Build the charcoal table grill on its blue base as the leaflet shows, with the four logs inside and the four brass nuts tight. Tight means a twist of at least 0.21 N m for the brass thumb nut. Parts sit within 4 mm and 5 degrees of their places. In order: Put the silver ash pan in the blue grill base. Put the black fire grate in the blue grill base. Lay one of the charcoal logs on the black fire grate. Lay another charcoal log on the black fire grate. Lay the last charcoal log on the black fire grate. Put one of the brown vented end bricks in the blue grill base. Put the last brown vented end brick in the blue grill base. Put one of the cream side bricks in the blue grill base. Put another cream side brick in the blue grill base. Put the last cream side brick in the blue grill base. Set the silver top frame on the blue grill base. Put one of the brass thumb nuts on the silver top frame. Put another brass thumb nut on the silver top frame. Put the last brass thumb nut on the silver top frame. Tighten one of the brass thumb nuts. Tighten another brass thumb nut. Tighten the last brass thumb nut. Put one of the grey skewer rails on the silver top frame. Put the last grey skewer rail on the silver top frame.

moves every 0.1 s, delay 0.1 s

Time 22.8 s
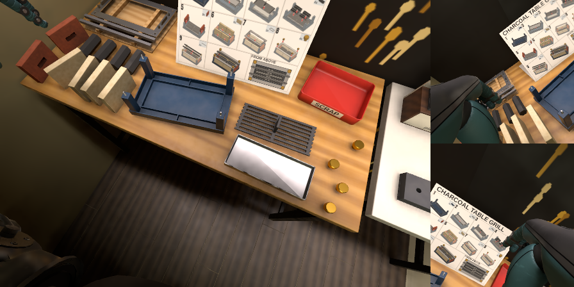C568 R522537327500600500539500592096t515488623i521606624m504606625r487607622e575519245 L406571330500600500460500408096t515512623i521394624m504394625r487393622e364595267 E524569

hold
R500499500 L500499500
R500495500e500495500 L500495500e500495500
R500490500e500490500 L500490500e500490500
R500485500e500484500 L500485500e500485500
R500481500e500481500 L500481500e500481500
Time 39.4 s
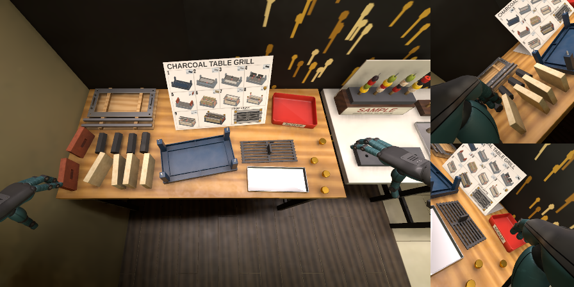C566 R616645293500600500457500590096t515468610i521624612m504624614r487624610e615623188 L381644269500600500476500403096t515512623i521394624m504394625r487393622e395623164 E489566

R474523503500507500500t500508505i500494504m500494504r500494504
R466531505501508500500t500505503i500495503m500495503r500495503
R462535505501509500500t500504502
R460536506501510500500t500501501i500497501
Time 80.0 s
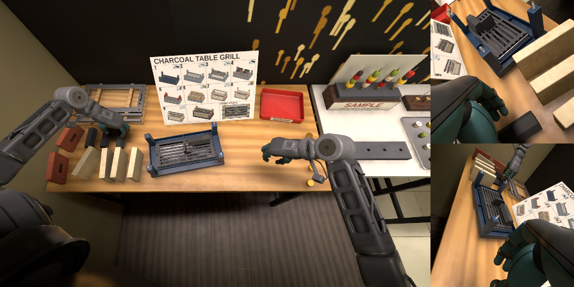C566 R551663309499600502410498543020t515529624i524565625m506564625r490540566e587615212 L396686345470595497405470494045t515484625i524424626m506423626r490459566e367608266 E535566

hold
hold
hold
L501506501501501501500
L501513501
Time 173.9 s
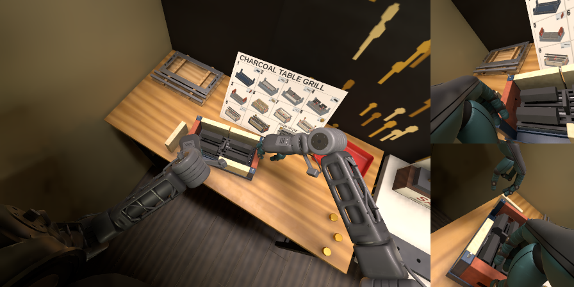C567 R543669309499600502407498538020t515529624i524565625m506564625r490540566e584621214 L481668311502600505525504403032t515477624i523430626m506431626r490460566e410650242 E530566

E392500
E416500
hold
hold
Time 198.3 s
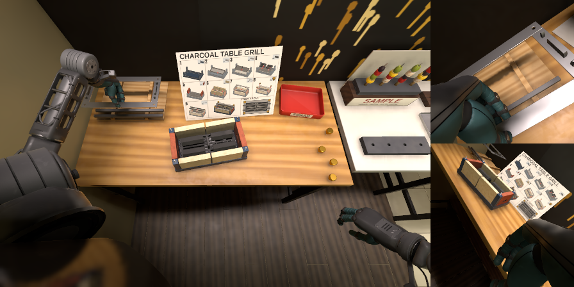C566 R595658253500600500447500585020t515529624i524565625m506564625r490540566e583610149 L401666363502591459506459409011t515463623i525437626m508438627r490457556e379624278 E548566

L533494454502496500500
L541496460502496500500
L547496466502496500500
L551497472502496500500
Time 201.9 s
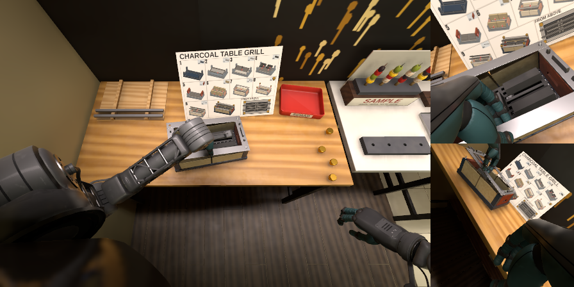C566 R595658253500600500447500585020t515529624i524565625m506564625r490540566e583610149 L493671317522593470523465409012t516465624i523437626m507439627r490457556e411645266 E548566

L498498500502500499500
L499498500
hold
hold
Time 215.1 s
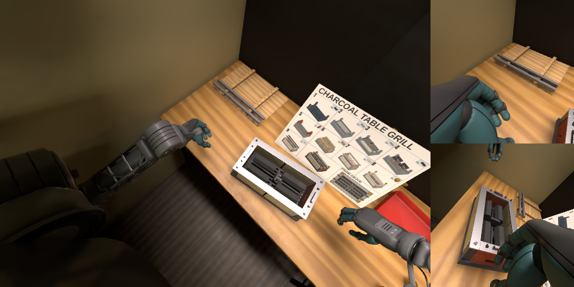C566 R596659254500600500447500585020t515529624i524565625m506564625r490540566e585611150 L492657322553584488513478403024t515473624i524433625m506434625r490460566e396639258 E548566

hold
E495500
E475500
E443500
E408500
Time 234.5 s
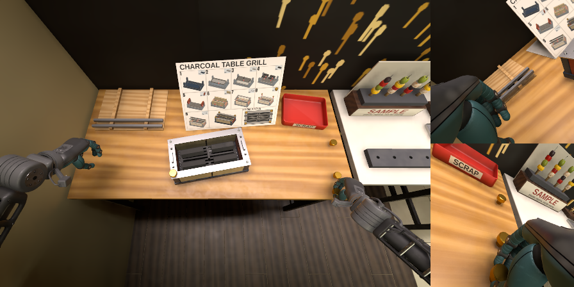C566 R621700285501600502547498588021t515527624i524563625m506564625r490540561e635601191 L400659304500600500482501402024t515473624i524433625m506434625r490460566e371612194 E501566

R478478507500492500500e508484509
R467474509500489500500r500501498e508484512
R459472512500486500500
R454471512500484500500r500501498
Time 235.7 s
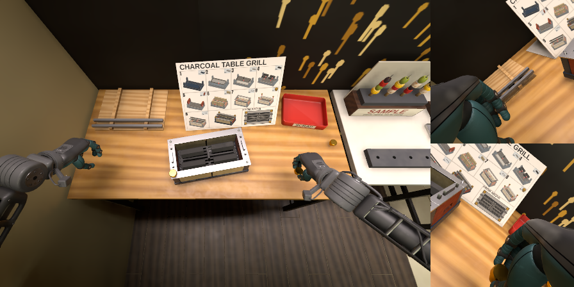C566 R569670300500600502486498599021t515527624i524563625m506564625r490542556e632609209 L400659304500600500482500402024t515473624i524433625m506434625r490460566e371612194 E501566

R446491515500481500500
R445494515500481500500
R446496515500481500500
R446498515500482501500
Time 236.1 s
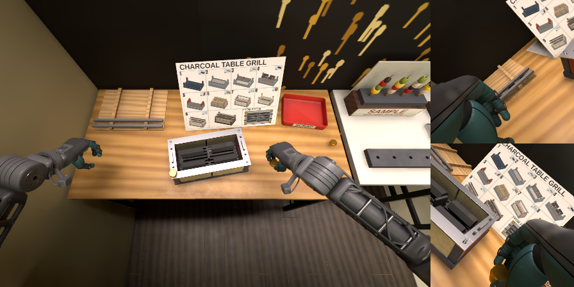C566 R546667306499600502459498591021t515527624i524563625m506564625r490542556e621621222 L400659304500600500482500402024t515473624i524433625m506434625r490460566e371612194 E501566

R446499515500482501500
R445500515500481500500
R445500515500481500500
R445499515500481501500
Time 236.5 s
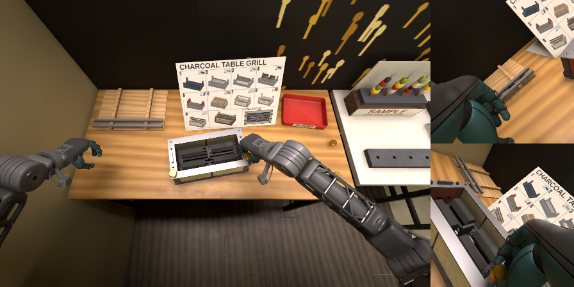C566 R526667311499600502439498579021t515527624i524563625m506564625r490542556e610626233 L400659304500600500482500402024t515473624i524433625m506434625r490460566e371612194 E501566

R446499515500481501500
R446499515500482500500
R446499515500482500500
R445500515500481501500t500513496r500501500
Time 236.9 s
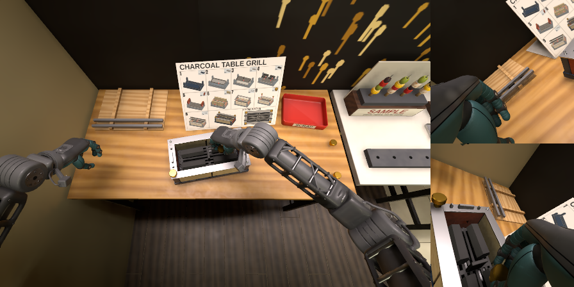C566 R500667318498600501417498556021t515527624i524563625m506564625r490542556e589627252 L400659304500600500482500402024t515473624i524433625m506434625r490460566e371612194 E501566

R446500515501481501500
R446499515501481500500
R446499515500482500500
R446500515500482500500
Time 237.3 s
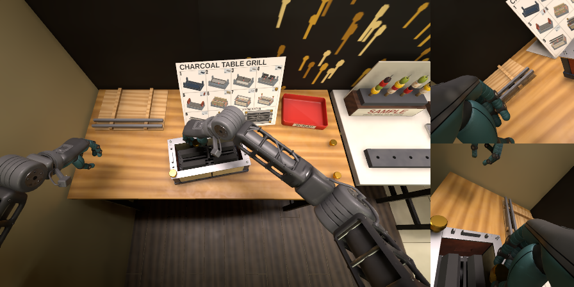C566 R477667325498600500405498531021t514528624i524563625m506564625r490543556e568622264 L400659304500600500482500402024t515473624i524433625m506434625r490460566e371612194 E501566

R448502513500483501500e442472521
R459505511501486501500e453471517
R477508508501492500500e470478511
R491510504500496500500e486488504
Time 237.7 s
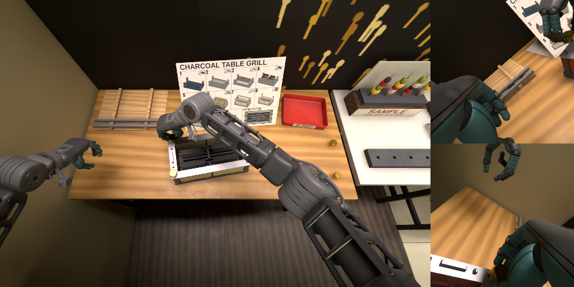C566 R458667330497600500401497512021t514528624i524563625m506564625r490543556e549612269 L399658306500600500481501402024t515473624i524433625m506434625r490460566e368611195 E501566

R498505501500499500500
R500501501
hold
hold
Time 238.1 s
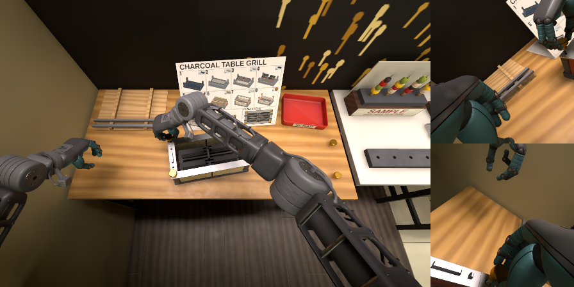C566 R456670331497600500400497507021t514528624i524563625m506564625r490543556e546610272 L400659304500600500482501402024t515473624i524433625m506434625r490460566e371612194 E501566

R500503499
R501505499e502500500
R501506500e502497501
R501503502e501496502
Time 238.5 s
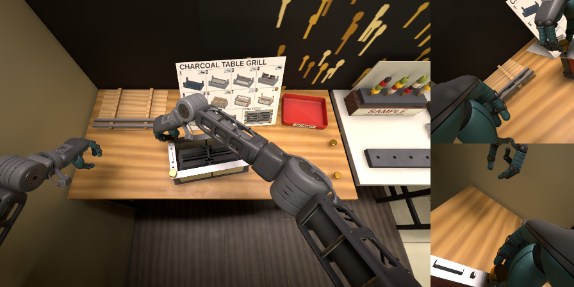C566 R456672330497600500400497507021t514528624i524563625m506564625r490543556e547610272 L400659304500600500482501402024t515473624i524433625m506434625r490460566e371612194 E501566

R500502500e501497502
R499501498e503497502
R501501498e504497502
Re504497502
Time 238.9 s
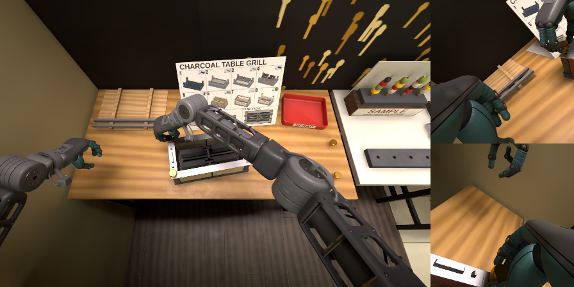C566 R456672330497600500400497507020t514528624i524563625m506564625r490543556e547609273 L400659304500600500482501402024t515473624i524433625m506434625r490460566e371612194 E501566

R501501500
R500502501e500496501
R500504501500500500500e499496502
R500505501e498497501
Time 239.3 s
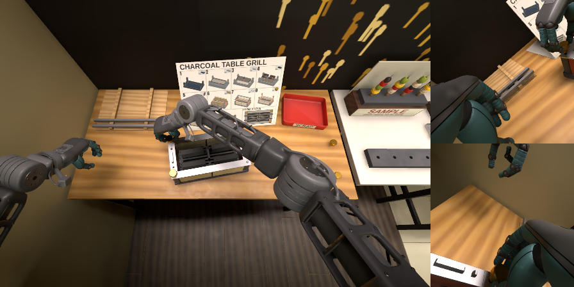C566 R456673330497600500400497508020t514528624i524563625m506564625r490543556e548607273 L400659304500600500482501402024t515473624i524433625m506434625r490460566e371612194 E501566

Re499498501
hold
hold
hold
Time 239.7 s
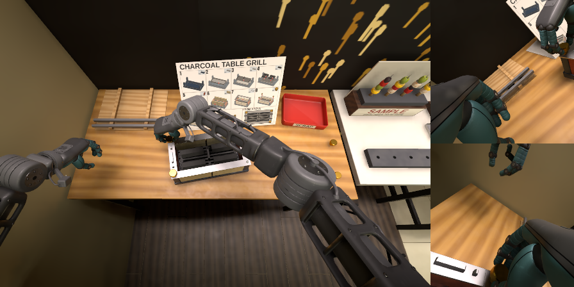C566 R456674330497600500400497508021t514527624i524563625m506564625r490543556e547606274 L400659304500600500482501402024t515473624i524433625m506434625r490460566e371612194 E501566

Rt501506499i499497499m500496498
Rt499500500i500499500m500499500
Rt500498500i500502500m500502500
Rt500496500i500504500m500504500
Rt500493500i500509500m500509500r500499502
Ri500509500m500508500r500498506
Rt501497501i500505500m500504500r500497507
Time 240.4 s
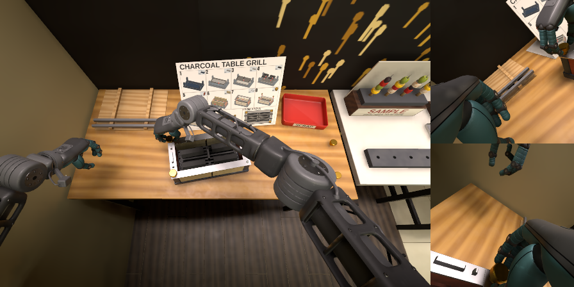C566 R456674330497600500400497508034t514522624i524570625m506571626r490542557e547606274 L400659304500600500482501402024t515473624i524433625m506434625r490460566e371612194 E501566

Rr500499506
Rr500500504
hold
R501496499e504496503
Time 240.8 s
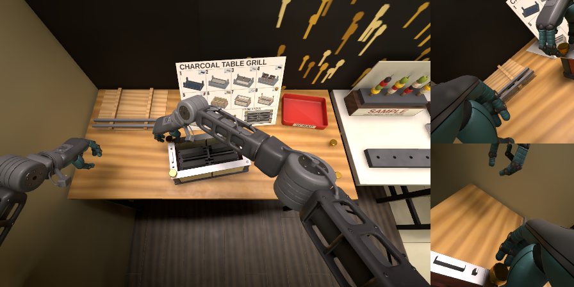C566 R456674330497600500400497508038t515520625i524574625m506574626r490541565e547606274 L400659304500600500482501402024t515473624i524433625m506434625r490460566e371612194 E501566

R502490499
R511482499500503500500
R524476496500508500500
R540477494500513500500r500499501
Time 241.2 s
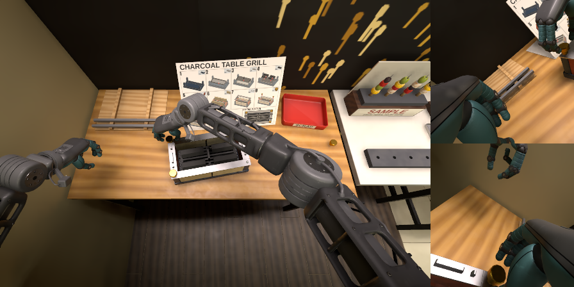C566 R459669330497600500401497511038t515520625i524574625m506574626r490541565e557604276 L399659304500600501482501402024t515473624i524433625m506434625r490460566e371612194 E501566

R549484492500516500500
R553494490500518500500e564496493
R554499490499518500500e560496488
R555501491499518500500
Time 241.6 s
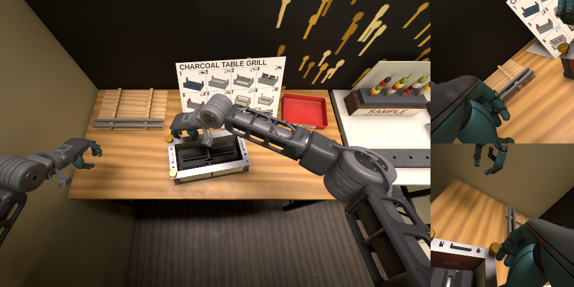C566 R477663327498600502405497531038t515520625i524574625m506573626r490540566e578603275 L400659304501600501482501402024t515473624i524433625m506434625r490460566e371612194 E501566

R555503491499518500500
R554504490500518500500
R554506491500518500500
R554508491499518500500
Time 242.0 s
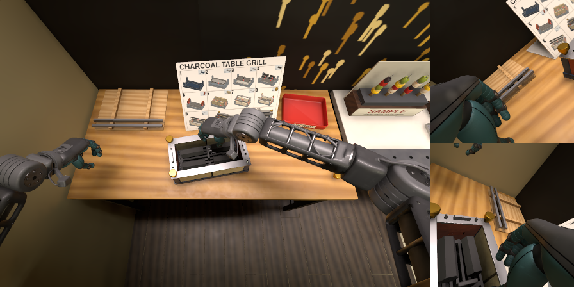C566 R503664322498600502418497557038t515520625i524574625m506573626r490540566e605603263 L400659304501600501482501402024t515473624i524433625m506434625r490460566e371612194 E501566

R555509491499518500500
R554510491500517500500e535495469
R554512491500517500500
R553513491500518500500
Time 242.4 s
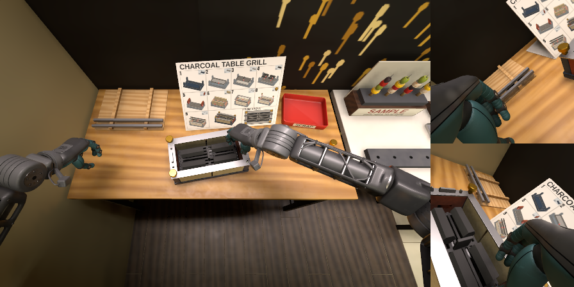C566 R526668319498600502436497577038t515520625i524574625m506573626r490540566e620602250 L400659304501600501482501402024t515473624i524433625m506434625r490460566e371612194 E501566

R553514491500518500500
R553514491500517500500
R554514491499517499500
R553514491499518499500
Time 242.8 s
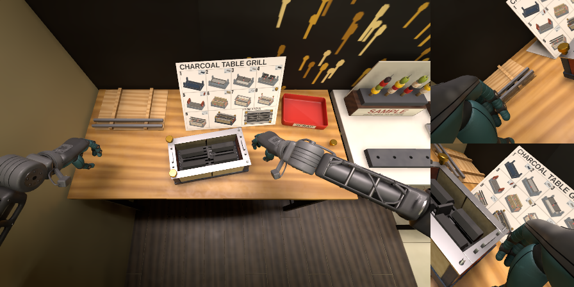C566 R546673315498600503455497589038t515520625i524574625m506573626r490540566e628601239 L400659304501600501482501402024t515473624i524433625m506434625r490460566e371612194 E501566

R553514491500518500500
R553514492500518500500e514486477
R554514491500517500500
R553514492500517500500
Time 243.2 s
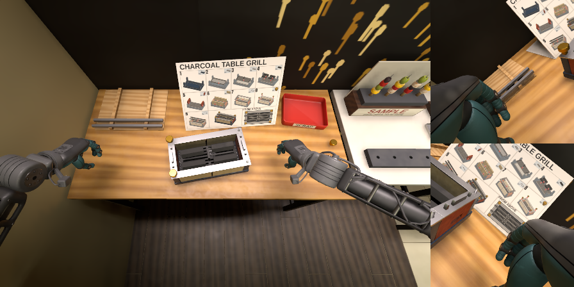C566 R571680311499600502483498598038t515520625i524574625m506573626r490540566e636594226 L400659304501600500482501402024t515473624i524433625m506434625r490460566e371612194 E501566

R553515490500518500500
R553514492500518499500
R553514491500517499500
R553514491500517500500
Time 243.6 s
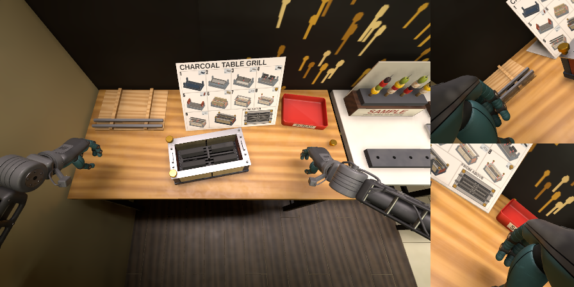C566 R593685306500600502510498599038t515520625i524574625m506573626r490540566e637589216 L399658306501600501481501402024t515473624i524433625m506434625r490460566e369611195 E501566

R554514491500518500500
R552514492500518500500
R549513492500516500500
R541511493500513499500
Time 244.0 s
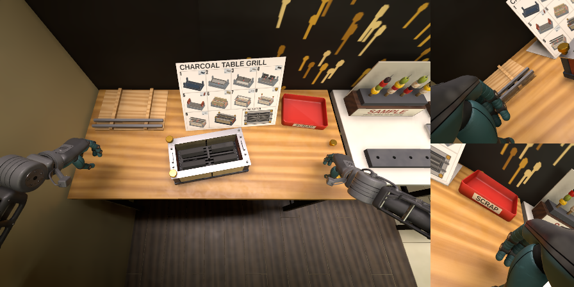C566 R615691302500600502535498594038t515520625i524574625m506573626r490540566e638587213 L399658306501600501481501402024t515473624i524433625m506434625r490460566e369611195 E501566

R529507495500510499500
R515504498500506500500
R506502499
hold
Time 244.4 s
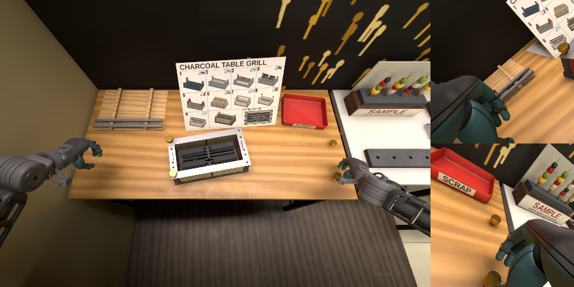C566 R626694300501600502546498589038t515520625i524574625m506573626r490540566e638586212 L399658306501600500481501402024t515473624i524433625m506434625r490460566e368611195 E501566

hold
R500501500500503499500
R500502500500506500500
R499503500500511500500
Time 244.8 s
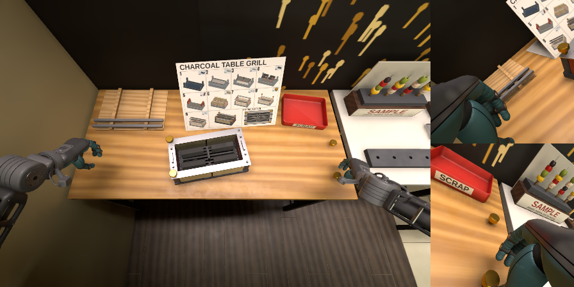C566 R626694300501600502548498587038t515520625i524574625m506573626r490540566e638587212 L399658306500600500481501402024t515473624i524433625m506434625r490460566e368611195 E501566

R500504500500514500500e497507507
R499508501500513500500
R500512501500510500500
R500513499
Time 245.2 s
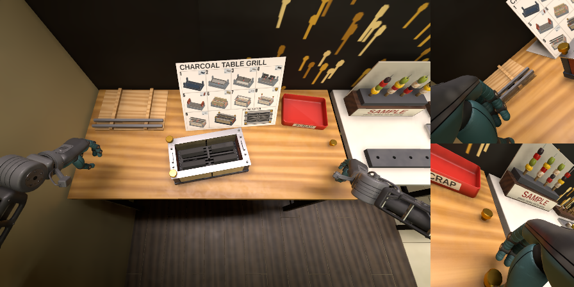C566 R626696300501600502563498577038t515520625i524574625m506573626r490540566e637591215 L399658306500600501481501402024t515473624i524433625m506434625r490460566e368611195 E501566

R500511499
R500506500
hold
hold
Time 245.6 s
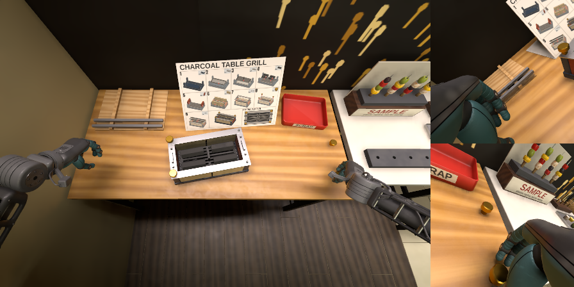C566 R625700300501600501565498576038t515520625i524574625m506573626r490540566e636593216 L399658306500600500481501402024t515473624i524433625m506434625r490460566e368611195 E501566

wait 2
Rt500506500i500495500m500494500
hold
Rt500506500i500495500m500494500
Rt500505500i500495500m500494500
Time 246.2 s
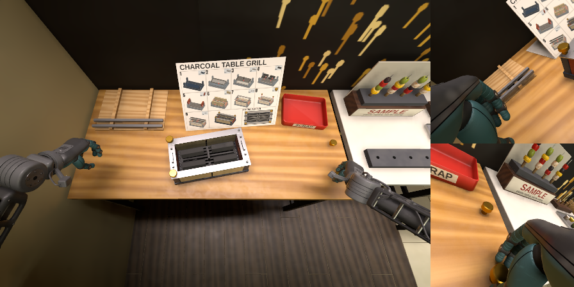C566 R626700300501600502565498576030t515524625i524570625m506569626r490540566e636593216 L399658306500600500481501402024t515473624i524433625m506434625r490460566e368611195 E501566

Rt500506500i500495500m500494500
Rt500500499i500495500m500499499
Ri500495500m500500499
Rt500507499i499499500m500496499
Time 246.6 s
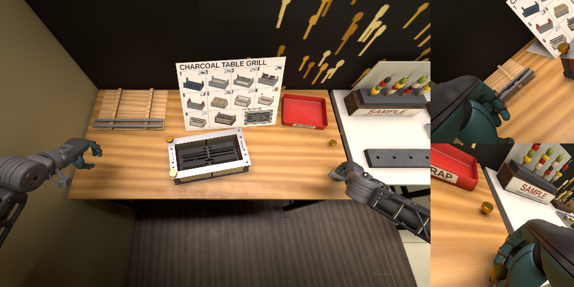C566 R626700300501600502565498576023t515527625i524565626m506565626r490540566e636593216 L399658306500600500481501402024t515473624i524433625m506434625r490460566e368611195 E501566

R500499500t501514498i499498499m500493499r500501498
R497495500500499500500t501515497i499497498m500493498r500500497
R494490501500497500500i499495498r500500497
R485486502500493500500r500500497
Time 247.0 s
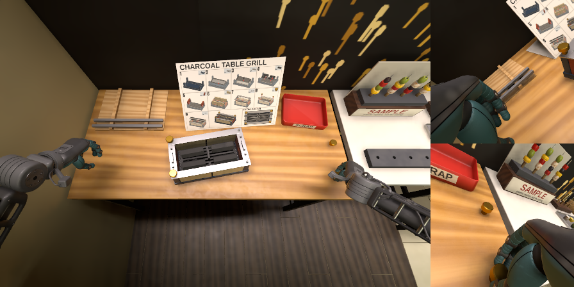C566 R625699300501600502564498577021t515528625i524564625m506565626r490540564e636592215 L399658306500600500481501402024t515473624i524433625m506434625r490460566e368611195 E501566

R476485502500488500500m499492497r500500497
R468486502500484500500t501514496i499494498r500500497
R464487503500482500500t501515495i499493498m500491496r500500497
R462488503500481500500t501516495r500501497
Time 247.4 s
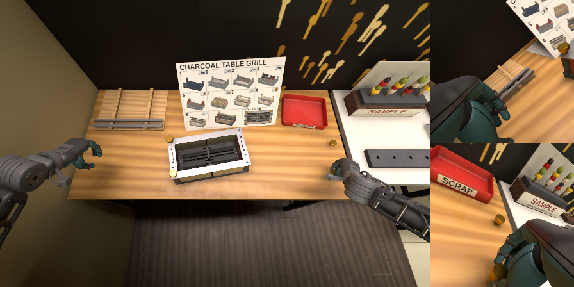C566 R614693301501600502549498587021t515529625i524564625m506565626r490540560e637590215 L399658306501600500481501402024t515473624i524433625m506434625r490460566e368611195 E501566

R462488503500481500500r500501497
R462488503500481500500
R462488503500481500500m499491496r500501498
R462488503500481501500
